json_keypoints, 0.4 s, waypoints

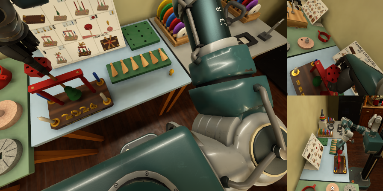R 422 168 1071, -1 3 -100, 86 51 0, 36, tips 14 12 125, 16 81 126, 6 44 66, -10 42 59, -22 40 53. Base. Camera 109 -25 1325, 38 -17 -91, -40 -92 0
{"arm": {"points": [423.0, 165.5, 1191.3, 397.8, 154.3, 1071.2, 445.9, 182.6, 1071.5], "thumb": [14.3, 12.1, 124.5], "index": [15.5, 81.2, 125.7], "middle": [6.0, 44.5, 66.5], "ring": [-9.7, 42.1, 58.9], "little": [-21.5, 40.4, 53.4]}, "base": [0.0, 0.0, 0.000]}

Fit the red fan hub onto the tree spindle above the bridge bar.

{"arm": {"points": [423.7, 165.1, 1184.7, 404.9, 157.8, 1064.7, 440.2, 178.5, 1064.9], "thumb": [13.9, 17.4, 124.2], "index": [15.9, 75.5, 125.5], "ring": [-9.9, 41.4, 59.6], "little": [-21.3, 40.4, 53.3]}, "base": [-0.1, 0.0, 0.000]}
